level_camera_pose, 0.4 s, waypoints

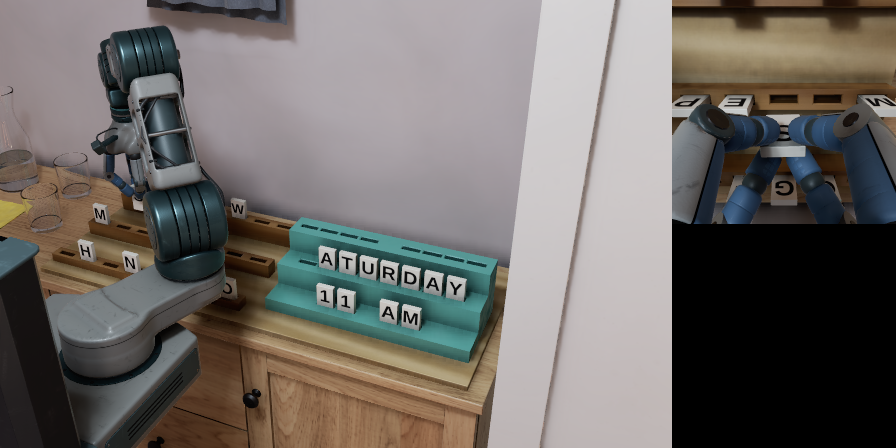R -424 767 1453, 0 100 0, -36 0 93, 15, tips 0 -18 156, 18 0 157, 0 16 157, -17 0 156. Base. Camera 917, -1 51 86, 100 1 0
R394692613500600500464500593015t500500500i500500500m500500500r500500500 B500500500

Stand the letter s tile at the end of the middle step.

R425687597500600502464499593000t500506497i489500495m500489495r509500495
